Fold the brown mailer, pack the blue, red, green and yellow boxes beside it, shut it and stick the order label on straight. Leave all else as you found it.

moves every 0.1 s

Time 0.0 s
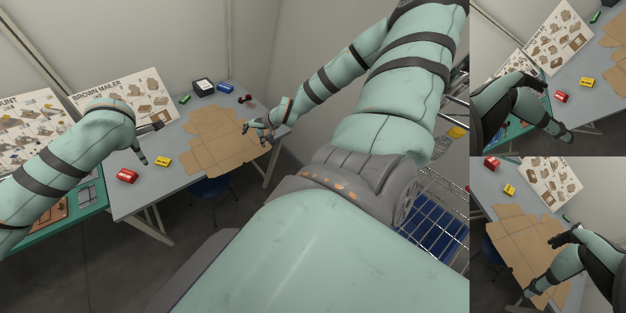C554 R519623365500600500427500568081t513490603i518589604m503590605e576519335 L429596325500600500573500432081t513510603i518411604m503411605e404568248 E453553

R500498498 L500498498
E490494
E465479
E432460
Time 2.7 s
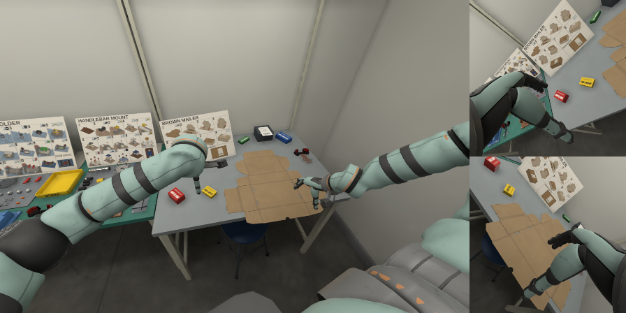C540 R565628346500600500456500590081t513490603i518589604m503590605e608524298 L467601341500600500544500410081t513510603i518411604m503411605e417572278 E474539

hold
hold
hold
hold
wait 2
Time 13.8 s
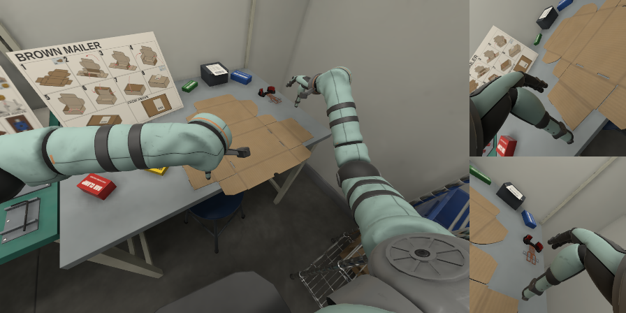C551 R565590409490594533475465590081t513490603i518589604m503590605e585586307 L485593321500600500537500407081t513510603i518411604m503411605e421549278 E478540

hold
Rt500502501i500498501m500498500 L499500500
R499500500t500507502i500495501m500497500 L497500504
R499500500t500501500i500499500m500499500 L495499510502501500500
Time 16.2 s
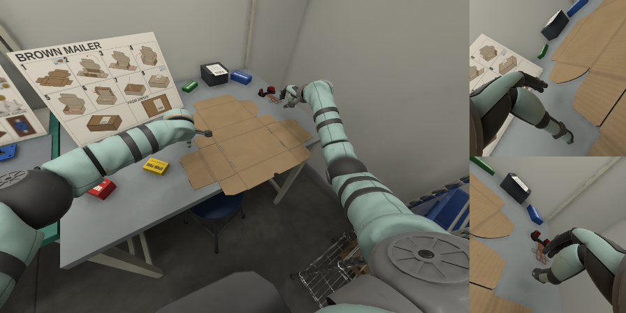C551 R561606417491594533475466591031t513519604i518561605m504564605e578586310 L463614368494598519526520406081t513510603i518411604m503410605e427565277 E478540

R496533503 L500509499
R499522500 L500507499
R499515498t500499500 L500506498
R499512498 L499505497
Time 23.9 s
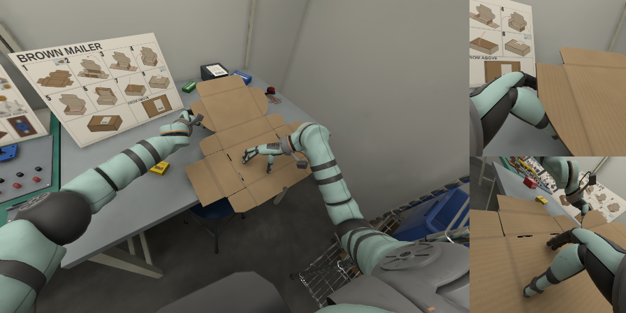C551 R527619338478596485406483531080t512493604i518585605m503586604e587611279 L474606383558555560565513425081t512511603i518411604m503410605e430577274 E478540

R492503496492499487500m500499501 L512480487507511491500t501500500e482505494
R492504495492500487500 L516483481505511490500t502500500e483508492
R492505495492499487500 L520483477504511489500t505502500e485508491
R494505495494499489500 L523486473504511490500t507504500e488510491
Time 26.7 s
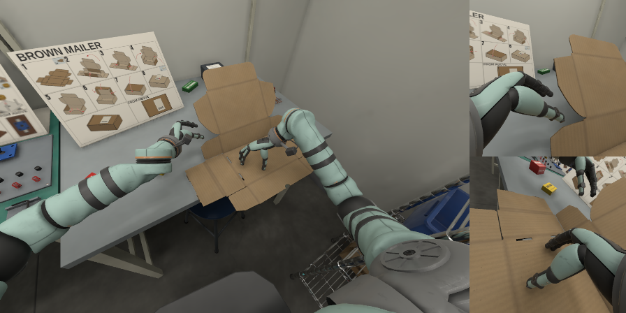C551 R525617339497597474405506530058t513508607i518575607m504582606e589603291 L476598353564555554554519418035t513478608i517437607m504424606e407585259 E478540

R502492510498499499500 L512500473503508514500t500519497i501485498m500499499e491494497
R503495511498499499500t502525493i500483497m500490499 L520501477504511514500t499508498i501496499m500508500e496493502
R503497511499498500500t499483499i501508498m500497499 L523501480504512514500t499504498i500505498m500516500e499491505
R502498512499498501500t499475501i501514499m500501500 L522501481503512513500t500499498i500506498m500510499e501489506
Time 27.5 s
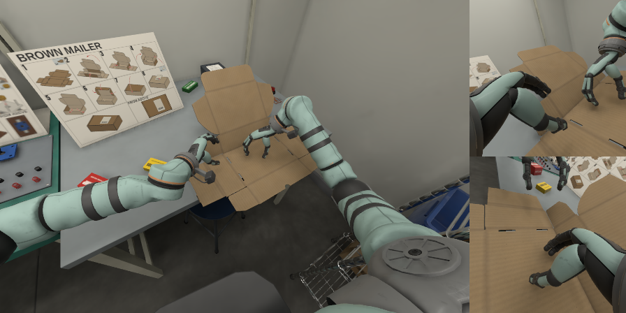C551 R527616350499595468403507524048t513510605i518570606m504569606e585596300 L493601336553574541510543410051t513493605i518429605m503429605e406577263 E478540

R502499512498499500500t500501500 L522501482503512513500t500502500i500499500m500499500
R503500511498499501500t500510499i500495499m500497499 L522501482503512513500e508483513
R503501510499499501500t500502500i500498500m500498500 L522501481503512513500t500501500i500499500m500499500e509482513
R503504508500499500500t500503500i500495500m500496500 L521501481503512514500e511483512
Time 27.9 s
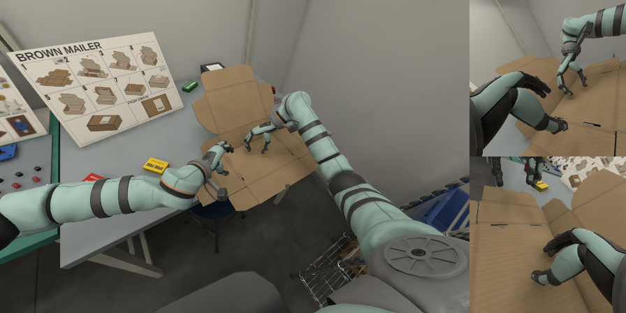C551 R528616355498594465403506522039t513515604i518566605m504567605e582593304 L502602329545581537488546412056t513495605i518426605m503426605e409571268 E478540

R503507506t500508499i500494499 L521501481503512514500t500498500i500502500e513483512
R503509505t500501500i500498500 L522501481503512513500t501488499i500508500m500504499e515483513
R503507503t500502500i500498500m499499500 L523501481503512513500t500500499i500501500m500501500e517482513
Rt501514497i500489498m499494499 L524502482503512513500t500490499i500507500m500505500e520482513
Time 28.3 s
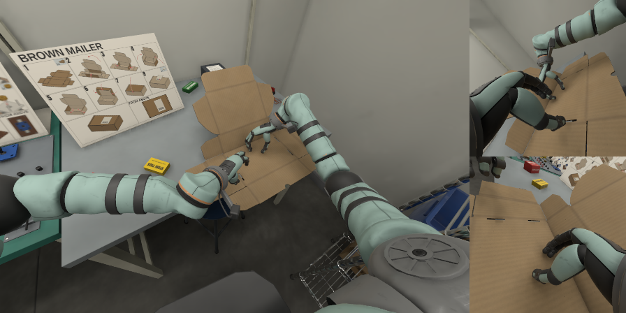C551 R530619358498594466403505522032t513518604i518562605m505564604e580594306 L513603320532588534460545421047t513490604i518431605m503429605e416564275 E478540

Rt503528491i499480495m499490499 L527505482504511513500t499502500i500499500m500502500e525486513
Rt503531487i499479493m499487497 L533509482506510513500e533493512
Rt499487503i500509502m499500502 L539513483508507512500t500501500i500501500e541505510
R502503498i501514504m499506504 L543519485510502509500i500502500m500502500e548519505
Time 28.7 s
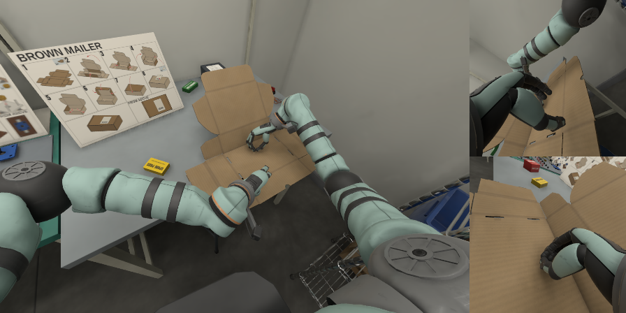C551 R530620358498594466403506522000t514538599i517549602m505554601e580594305 L526608313521590539443543430045t513489604i518432605m504431605e431561279 E478540

Rm499509505 L541526489511500505500t500499500i500501500m500500501e547528498
Rm498509505 L533533495509499503500t501490499i500506499m500503500e539533492
Rm498510505 L522529506506499501500t500498500i500501500m500502500e525534489
Rm498511505 L510515519t500492499i500506499m500504499e511526490
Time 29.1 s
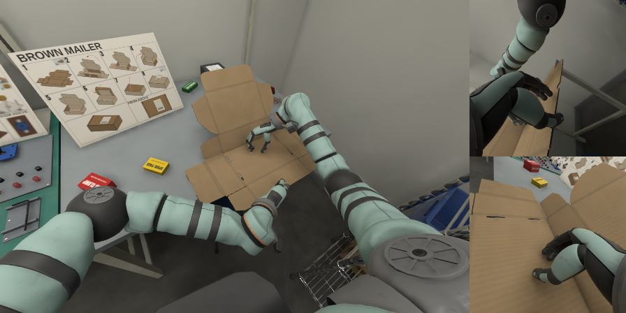C551 R530619358498594466403505522027t513518604i518561605m504556602e579594305 L541621314515585551440549436036t513484604i518436605m504434605e447575277 E478540

Rm498513506 L503504521t500503500i500498500m500501500e503514494
Rm498514506 L499500512
Rm499515506 Lt496502501i500497501
Rm499516505 Lt494499501
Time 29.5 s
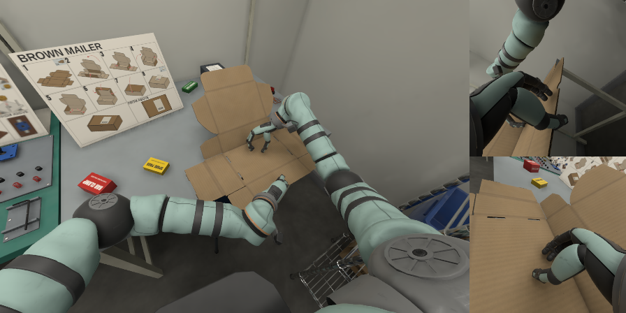C551 R530619359498594466403505522028t513518604i518561605m503557604e579594306 L542622318515585551441549436042t517490604i518435605m504435605e448578276 E478540

Rm499516505 Lt493498500
Rm499517505 L496497504500499499500t494496500i500502500m500502500
Rm499518505 L494483507497496497500t496494500i500503500m500501500
Rm499519505 L491469510493493494500t497484498i500509498m500504499
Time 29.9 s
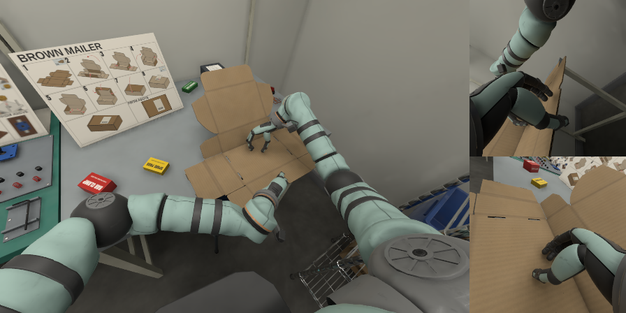C551 R529619359498594467403505522029t513518604i518561605m503558604e579594306 L541619318515586549444549433043t517491605i518436606m504436605e447578276 E478540

L489469514491491492500t498472494i499515496m500507498e492490504
Rm500520505 L488475517490489491500t498469492i499516496m500509498e494492503
Rm500521504 L486482520490488491500t498470490i500513496m500508498e495497501
L486487521490487491500t494508502i501490503m500497502e496500500
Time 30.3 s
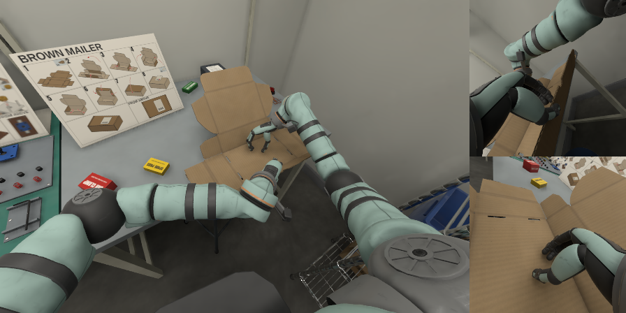C551 R530619359498594467403505522029t513518604i518561605m504558605e579594306 L537609324519590539461544419009t518470601i517452602m504445603e445576277 E478540

Rm500522504 L485490520490487492500t494515504i501486504e498501500
Rm499522504 L485492519491486492500t493516504m500496502e499502500
Rm499522504 L484495519491486492500t493509501i500496500
Rm499522504 L483498519492486492500t493502500i500501500m500501500
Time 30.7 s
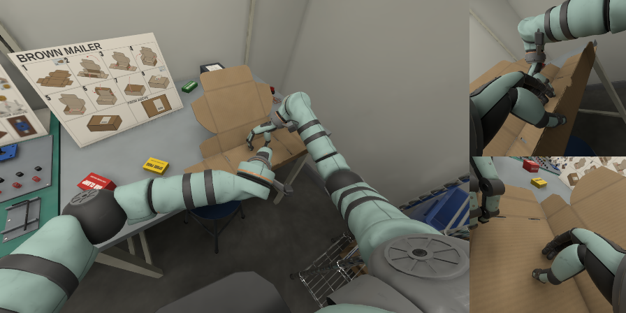C551 R530619359497594467403505522030t513518604i518561605m504559605e579593306 L531606332524593529486533407036t515489605i518439605m504440605e445577276 E478540

Rm499523504 L483502518492485492500t493498500i500502500
L484505518492485492500t495496499i500502500e502499500
Rm499524504 L484507518493485491500t498486498i500504499m500502499e500493503
L483509518494485491500t500473494i499511497m500506498e499493503
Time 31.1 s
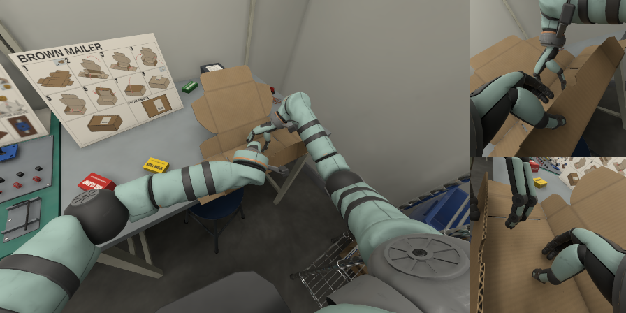C551 R530619359498594467403505522030t513518604i518561605m503559605e579594306 L526608339530592524511522403031t513486605i518443605m504442605e446577276 E478540

L484512517495486493500t502463488i499518494m500510497e502498501
Rm499525504 L486513515496487495500t503466487i499516494m500509497e503499500
L490509510497492497500t497506501i501490503m500495502e502498501
L492507509t495508502i501485504m500491503
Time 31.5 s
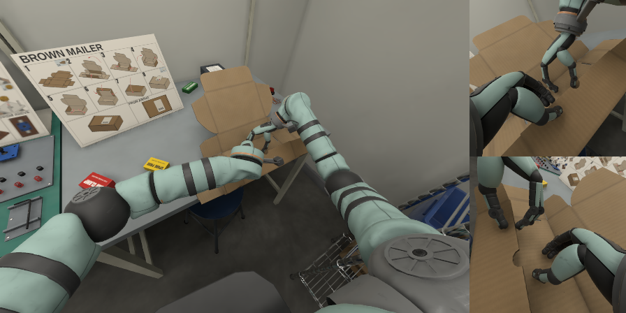C550 R530619360497594467403505522032t513518604i518561605m503563606e579594307 L523611343533591523525515404015t519475603i517448604m504446604e446575278 E478540

Rm500522502 L494506508t493509502i501484504
Rm500521502 Lt490507502i500495501
L497506503501499500500t488504501i500501500
R498507499 L496505503t487500500
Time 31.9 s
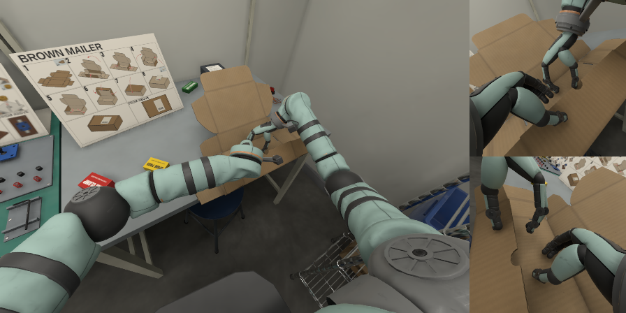C551 R530619359497594467403505522031t513518604i518561605m504562605e579594306 L523612343534591523526514404033t518486606i518440606m504441605e446575278 E478540

Lt487497499
Rm498521503 L496503501t486495499
L497499494500496499500t485494498e498499500
Rm497521503 L497494485499492496500t485493498e497501499
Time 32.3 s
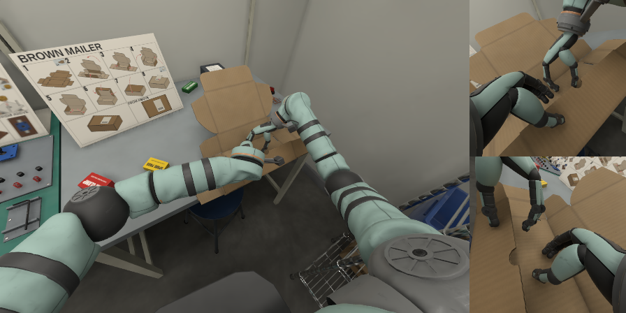C551 R529619359497594467403505522031t513518604i518561605m504562605e579594306 L523611341534591523530513405031t510485605i518441606m504441605e446575277 E478540

L496491475499491494500t489492498e492510496
Rm497520504 L493491467500490493500t495493498e489518492
L486497465502491493500t499495499
Rm496520504 L480503464502492493500t502496499
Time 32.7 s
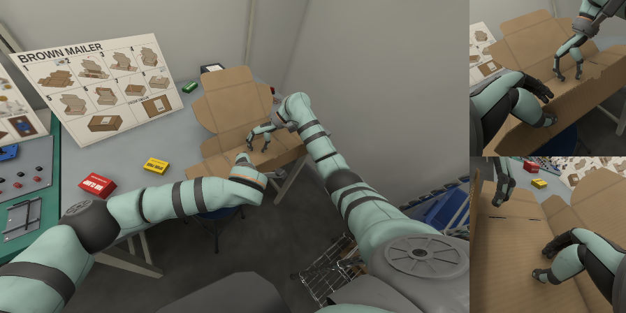C551 R530619359497594466403505522031t513518604i518561605m504561605e579594306 L520608328540587529542511410025t504479603i518441606m504441605e441582274 E478540

L476510465501493494500t503498500
L474515469501493495500t506500501e476525481
L474517477501494495500t507503501
L474516487500496496500
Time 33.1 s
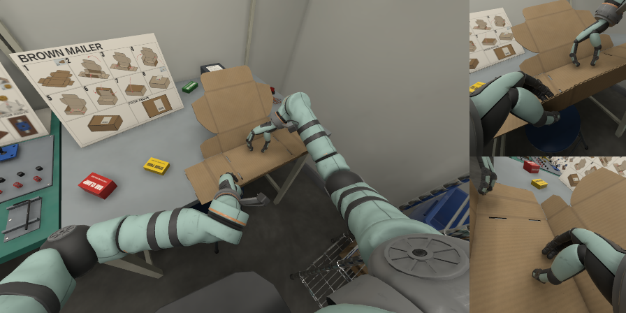C551 R530619359497594467403505522031t513518604i518561605m503561605e579594306 L510614315544583535551509414024t510478604i518441606m504441605e431593266 E478540

L476509507498497498500
L480502526496498500500e485481510
L489496537493499501500e496471519
L500493541491500501500e510473520
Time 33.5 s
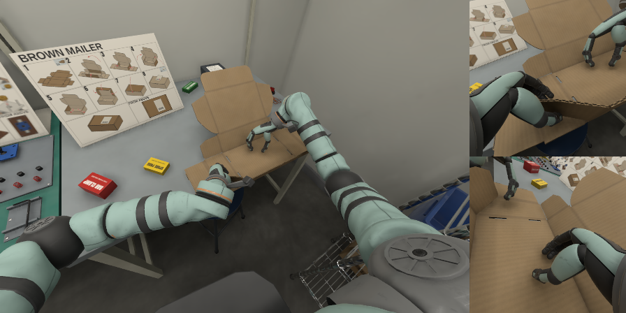C551 R530619359497594467403505522031t513518604i518561605m503561605e580594306 L503615326544585529553502415028t512481604i518441606m504441605e426588268 E478540

L513494538491500501500t501499500e524478519
L524497532491500501500e536481517
L533499521491500501500t502498500e543485513
Rm497521503 L538501510492500501500e543483511
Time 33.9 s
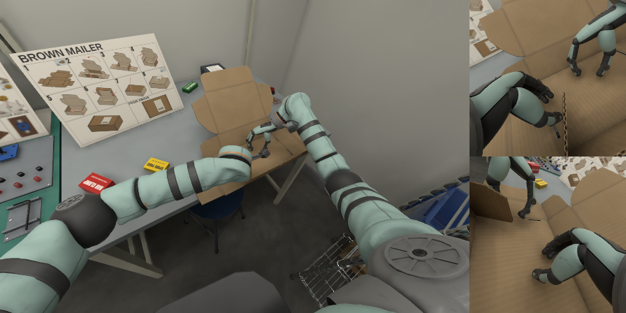C551 R530619359497594467403505522031t513518604i518561605m503561605e579593306 L515615337542589517553491416027t512480604i518441606m504441605e440579275 E478540

L534504499493500501500t502498500e535481508
L526504493495500501500e525484505
L513502495e513491502
Rm497520503 L502499500t501501501e502496501
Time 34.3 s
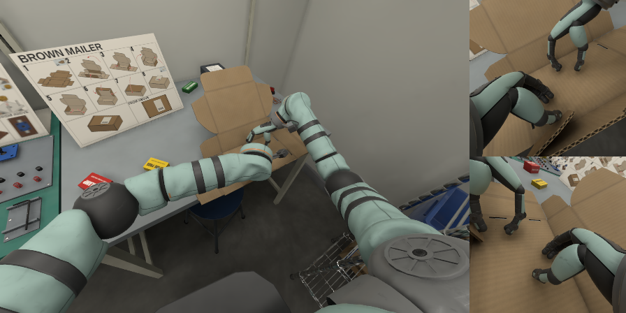C551 R529619359497594467403505522031t513518604i518561605m504562605e579594306 L524616335541591511553487416025t513478604i518441606m504441605e451573278 E478540

L490494508505500499500e490494503
L480492514511500498500t500502500e478501501
L467492512513500496500
L457493506512499494500
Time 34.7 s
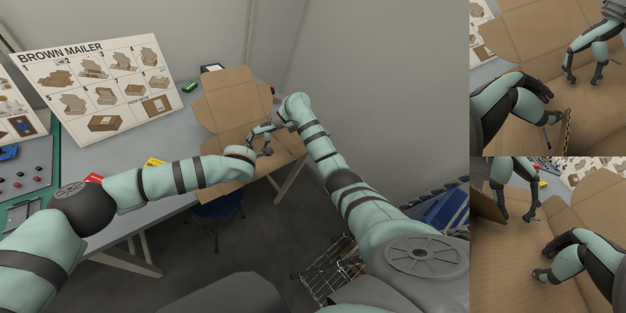C551 R529619359497594466403505522031t513518604i518561605m504562605e579594306 L515613340543587523553496415026t514480605i518441606m504441605e441573278 E478540

L451496495508499492500t499501500
L449499485503500491500t499500500e440510481
L449500480500500490500e441507476
Rm496520503 L451501481500499490500e445505472
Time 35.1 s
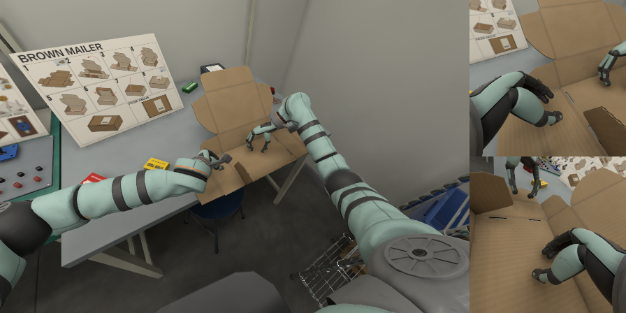C551 R530619359497594466403505522031t513518604i518561605m504561605e580594306 L492612334556577530553495416027t513480605i518441606m504441605e416577270 E478540

L454503495499499491500
L457506512498500492500
L465509526499500493500
Rm497520503 L478509534499500495500
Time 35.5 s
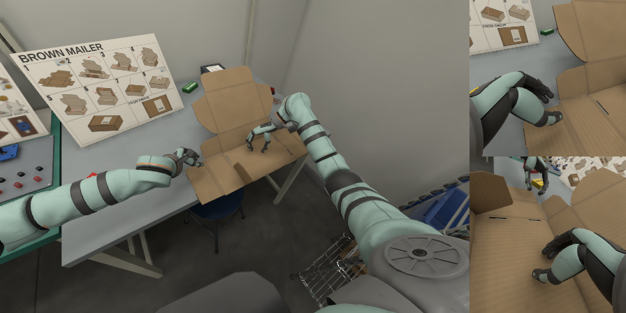C551 R530619359497594467403505522031t513518604i518561605m503561605e580594306 L476615341564571529553487416027t513480605i518441606m504441605e402577262 E478540

L504507531499500497500e516497514
L527502521e528499520
L535495502500499503500
L535489485500500506500
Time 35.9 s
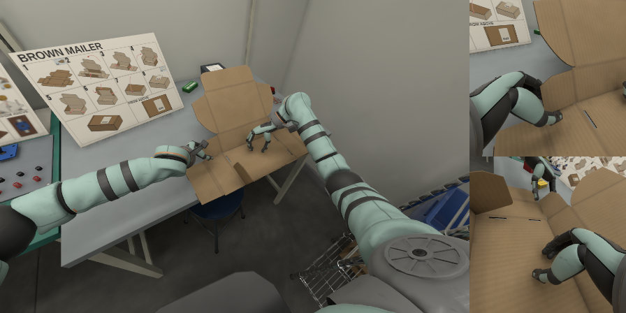C551 R530619359497594466403505522031t513518604i518561605m503561605e580594306 L486615345563572529553487416027t513480605i518440606m504441605e411576268 E478540

L536487481499501508500
L540486486499501509500i500502499
L543489498499501510500i500503499e541487520
L542493512499501511500e549484520
